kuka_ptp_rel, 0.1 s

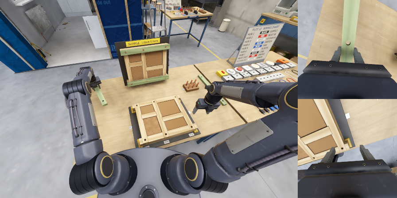R joints 7 15 -11 112 -22 49 -4, 383 -339 192, 0 0 -100, 0 -100 0, 79. L joints 14 65 -21 39 -4 56 14, 676 466 105, 20 14 -97, 56 -83 0, 37. Torso joints 587. Base. Head 0 53. Camera 48 1 773, 61 0 -80, 0 -100 0

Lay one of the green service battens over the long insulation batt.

R: PTP_REL {A1 0.08, A2 -0.05, A3 -0.02, A4 0.03, A5 0.04, A6 -0.03, A7 -0.12}
L: PTP_REL {A1 -0.08, A2 -0.12, A3 -0.03, A4 0.21, A5 -0.03, A6 -0.10, A7 0.04}
L: GRIP(27.5)
SET_base({forward -1.7, left -9.7, turn_left 0.83})
